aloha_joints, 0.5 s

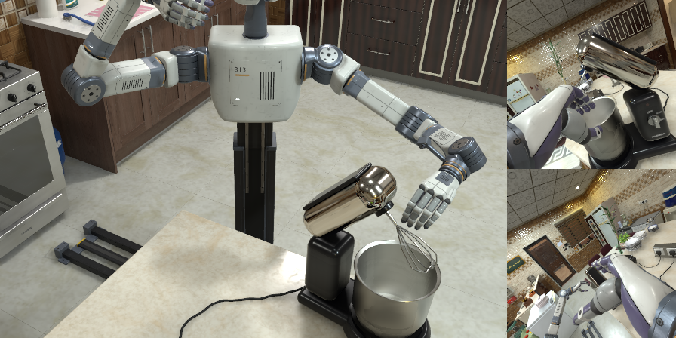R joints 95 50 -21 119 -86 77 -77, 373 -122 633, 7 96 -28, 99 -3 15, 96, tips 15 -12 123, 21 106 124, 4 106 125, -13 107 122, -28 104 102. L joints 58 50 -29 64 109 -59 -40, 706 356 245, 33 -51 -79, -71 42 -57, 38, tips 15 -21 125, 21 -74 125, 4 -73 126, -13 -73 121, -28 -76 110. Torso joints 809. Base. Camera 1720 -14 1082, -82 0 -57, 0 100 0
[1.006, 0.864, -0.509, 1.113, 1.907, -1.022, -0.706, 0.39, 0.015, -0.021, 0.125, 0.021, -0.074, 0.125, 0.004, -0.073, 0.126, -0.013, -0.073, 0.121, -0.028, -0.076, 0.110, 1.667, 0.875, -0.371, 2.069, -1.502, 1.342, -1.345, 1.00, 0.015, -0.012, 0.123, 0.021, 0.106, 0.124, 0.004, 0.106, 0.125, -0.013, 0.107, 0.122, -0.028, 0.104, 0.102, 0.809, 0.000, 0.000, 0.000]

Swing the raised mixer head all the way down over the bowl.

[1.007, 0.971, -0.510, 1.457, 1.779, -0.901, -0.475, 0.20, 0.015, -0.030, 0.125, 0.021, -0.066, 0.125, 0.004, -0.061, 0.126, -0.013, -0.064, 0.121, -0.028, -0.067, 0.110, 1.665, 0.875, -0.370, 2.068, -1.502, 1.341, -1.347, 1.00, 0.015, -0.012, 0.123, 0.021, 0.106, 0.124, 0.004, 0.106, 0.125, -0.013, 0.107, 0.122, -0.028, 0.104, 0.102, 0.809, 0.000, 0.000, 0.000]
